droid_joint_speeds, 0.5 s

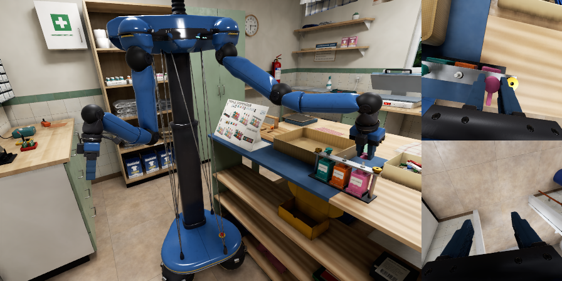R joints 46 -3 134 0 -112 34, 326 -471 181, 22 -23 -95, 96 20 18, 69. L joints 23 55 41 -19 -91 -103, 653 535 181, -6 33 -94, 98 19 0, 26. Torso joints 796. Base. Camera 1126 -267 555, -88 31 -36, 35 93 -5

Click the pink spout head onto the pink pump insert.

[0.00, 0.00, 0.00, 0.00, 0.00, 0.00, 0.27, 0.00, 0.04, -0.21, 0.00, 0.15, 0.07, 1.00, 0.000, 0.000, 0.000, 0.000]
